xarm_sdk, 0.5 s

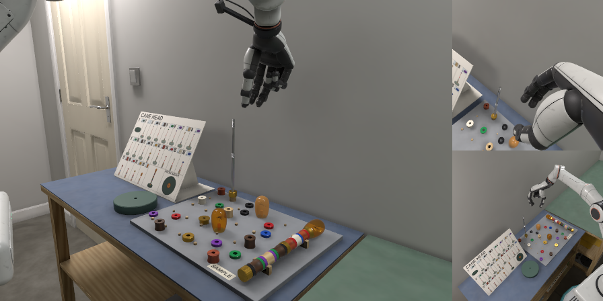R 772 3 361, -13 23 -96, 88 47 -1, 48, tips 21 32 176, 33 101 179, 9 101 178, -14 57 94, -31 56 85. Base. Camera 220 -689 429, 54 80 -24, 83 -56 0
arm.set_servo_cartesian([772.0, 2.9, 360.7, -179.3, -15.3, 117.6])
arm.set_gripper_position(300)
arm.move_thumb(21.4, 31.8, 176.5)
arm.move_index(33.4, 101.3, 178.5)
arm.move_middle(9.0, 100.9, 177.6)
arm.move_ring(-14.2, 56.8, 93.6)
arm.move_little(-30.6, 55.5, 84.9)
base.move(0.0, 0.0, 0.0)

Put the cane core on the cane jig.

arm.set_servo_cartesian([772.2, 3.2, 311.7, -179.2, -15.3, 117.6])
arm.set_gripper_position(301)
arm.move_thumb(21.7, 32.1, 176.9)
arm.move_index(33.4, 101.5, 178.5)
arm.move_middle(8.9, 101.3, 178.0)
arm.move_ring(-14.2, 56.8, 93.7)
arm.move_little(-30.2, 55.5, 85.0)
base.move(-0.2, 0.2, 0.0)
